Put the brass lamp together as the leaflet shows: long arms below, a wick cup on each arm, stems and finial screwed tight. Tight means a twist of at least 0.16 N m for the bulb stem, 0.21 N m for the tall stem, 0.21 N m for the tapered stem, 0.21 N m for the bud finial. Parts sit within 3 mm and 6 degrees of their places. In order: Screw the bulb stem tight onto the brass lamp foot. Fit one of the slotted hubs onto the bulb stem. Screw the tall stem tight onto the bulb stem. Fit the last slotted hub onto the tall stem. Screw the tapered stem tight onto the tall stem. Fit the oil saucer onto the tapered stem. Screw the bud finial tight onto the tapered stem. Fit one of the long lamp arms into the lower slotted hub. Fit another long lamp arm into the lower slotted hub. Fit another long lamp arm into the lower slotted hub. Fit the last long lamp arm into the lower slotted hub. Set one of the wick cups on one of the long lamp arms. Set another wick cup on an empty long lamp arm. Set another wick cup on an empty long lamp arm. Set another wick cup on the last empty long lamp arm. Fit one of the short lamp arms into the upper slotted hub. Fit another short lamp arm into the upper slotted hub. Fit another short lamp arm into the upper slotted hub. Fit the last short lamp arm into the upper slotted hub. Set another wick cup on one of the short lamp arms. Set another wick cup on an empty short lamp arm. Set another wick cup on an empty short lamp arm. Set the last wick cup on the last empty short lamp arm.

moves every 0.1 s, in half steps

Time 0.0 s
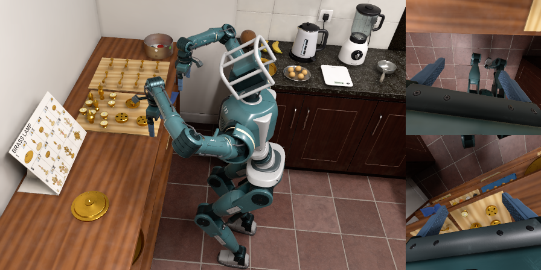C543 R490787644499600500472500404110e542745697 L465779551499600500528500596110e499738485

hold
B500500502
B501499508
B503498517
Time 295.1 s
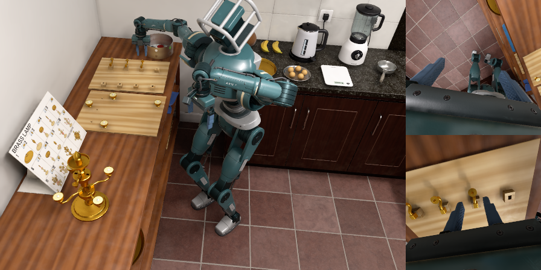C543 R417834781499600493600500495039e480765745 L509749531499600500437500578110e583707521

R502508504
R499500502500500500500
hold
hold
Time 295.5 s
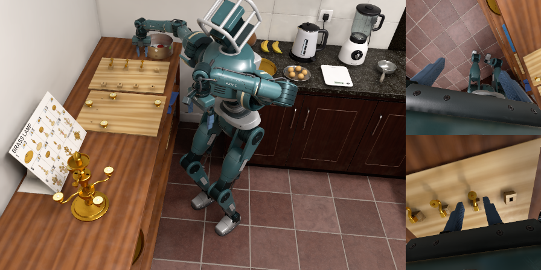C543 R418836782499600493600500494039e480765745 L510749530499600500437500578110e583707521

R497526498
R496550499498500499500
R496554499
R497542500500500500461
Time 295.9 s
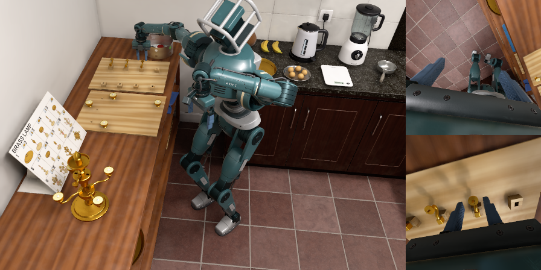C543 R417844781500600492600500494039e476769743 L509749531499600500437500578110e583707521

R500524500
R500510500
hold
hold
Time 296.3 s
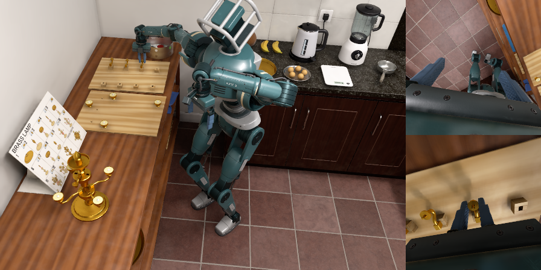C543 R417847781500600493600500494021e475770742 L510749530499600500437500578110e583707521

hold
R500482500
R500464500
R498452499
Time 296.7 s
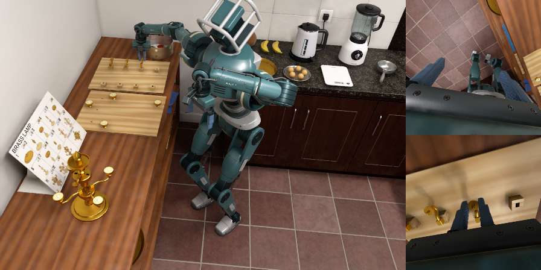C543 R417842782500600493600500494021e476768743 L510749531499600500437500578110e583707521

R492448494
R477444481e503482502
R463444470
R466454473
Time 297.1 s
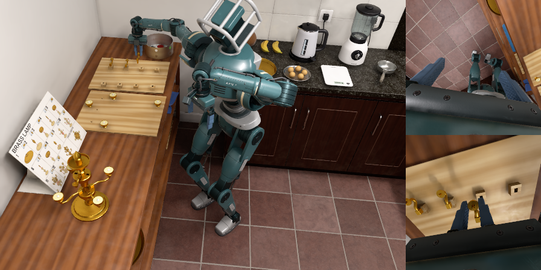C543 R411830777500600493600500494021e476764744 L510749531499600500437500578110e583707521

R477468481
R489484491
R495494496
hold
hold
